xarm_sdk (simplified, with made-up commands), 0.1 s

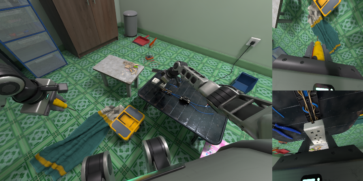R 590 -319 338, 37 30 -88, -63 78 0, 49. L 404 218 529, 28 -4 -96, -92 28 -28, 27. Base. Head -15 50. Camera 114 -19 889, 62 -16 -77, -25 -97 0
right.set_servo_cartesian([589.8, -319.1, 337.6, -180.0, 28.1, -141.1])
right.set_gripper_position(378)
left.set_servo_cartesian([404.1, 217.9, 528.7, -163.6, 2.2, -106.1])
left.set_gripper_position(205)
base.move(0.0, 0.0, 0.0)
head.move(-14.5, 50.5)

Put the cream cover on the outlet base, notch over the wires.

right.set_servo_cartesian([574.9, -330.8, 335.6, -180.0, 28.1, -141.1])
right.set_gripper_position(330)
left.set_servo_cartesian([404.1, 217.9, 529.0, -163.5, 2.2, -106.2])
left.set_gripper_position(1)
